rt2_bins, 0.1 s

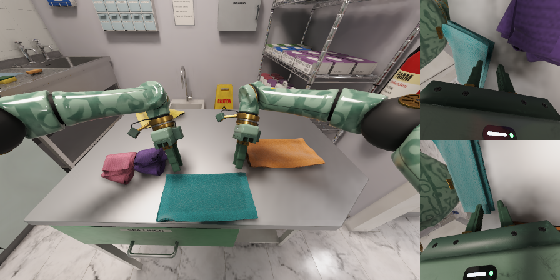R 519 -89 881, -56 19 -81, 82 1 -57, 31. L 512 101 880, -45 -28 -85, 88 1 -48, 31. Base. Head 0 40. Camera 226 0 1221, 77 0 -64, 0 -100 0

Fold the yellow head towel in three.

0 131 128 132 126 119 123 167 133 128 133 130 120 121 167 128 128 128 128 128
